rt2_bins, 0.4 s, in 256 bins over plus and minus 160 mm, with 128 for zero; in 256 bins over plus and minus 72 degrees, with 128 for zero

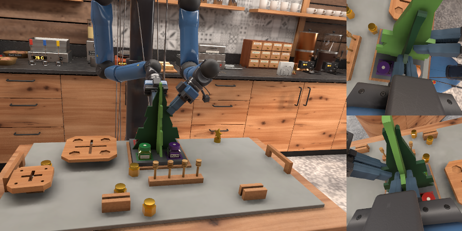R 513 3 215, 85 -1 -53, -1 -100 0, 12. L 542 48 208, 0 -65 -76, -100 0 0, 8. Base. Camera 1496 -185 541, -91 24 -34, 22 97 8

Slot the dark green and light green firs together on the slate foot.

0 128 128 126 128 128 128 254 128 128 128 128 128 128 254 128 128 128
